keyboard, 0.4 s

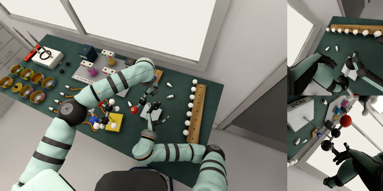R 4 658 264, 81 10 58, -55 -17 81, 51, tips 13 8 105, 18 72 106, 3 71 105. L -61 667 343, -37 86 -36, -55 -52 -66, 53, tips 12 -6 104, 18 -72 105, 3 -72 105. Base. Camera 850, -11 88 46, 99 13 0

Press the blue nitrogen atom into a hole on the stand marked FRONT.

R> d65 f27 w55 k2 e2 j6 x1 L> d4 s2 k2 e2 l4
